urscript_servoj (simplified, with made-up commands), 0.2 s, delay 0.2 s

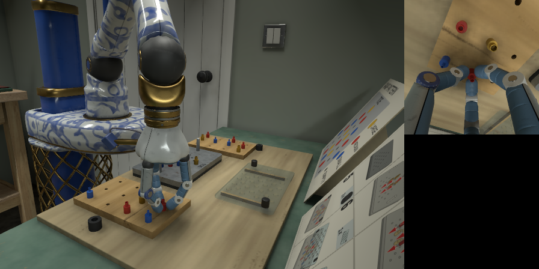R joints 22 45 -16 87 15 50 -132, 504 -281 43, -1 0 -100, 1 100 0, 10, tips 0 -12 147, 11 7 147, -12 7 147. Torso joints 508. Base. Camera 764 -625 301, -45 85 -28, 88 48 3
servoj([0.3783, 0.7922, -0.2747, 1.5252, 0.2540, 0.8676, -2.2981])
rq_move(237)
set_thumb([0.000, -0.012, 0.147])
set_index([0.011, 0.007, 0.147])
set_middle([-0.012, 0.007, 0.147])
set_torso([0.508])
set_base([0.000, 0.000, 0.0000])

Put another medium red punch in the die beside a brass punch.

servoj([0.3699, 0.7479, -0.2805, 1.5263, 0.2394, 0.9085, -2.2851])
rq_move(255)
set_thumb([0.000, -0.004, 0.142])
set_index([0.000, 0.000, 0.140])
set_middle([0.000, 0.001, 0.140])
set_base([0.000, 0.000, 0.0006])
